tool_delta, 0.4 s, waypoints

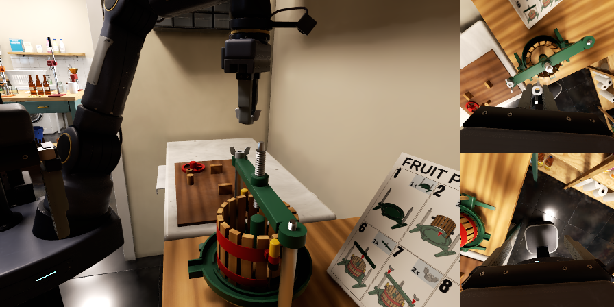R -218 157 189, 0 100 0, -76 0 -65, 110. L 32 88 462, 0 100 0, -36 0 -93, 20. Base. Camera 436, 0 33 94, 100 -1 0

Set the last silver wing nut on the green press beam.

R500500500500500500500 L576598485499500495480 B500500500
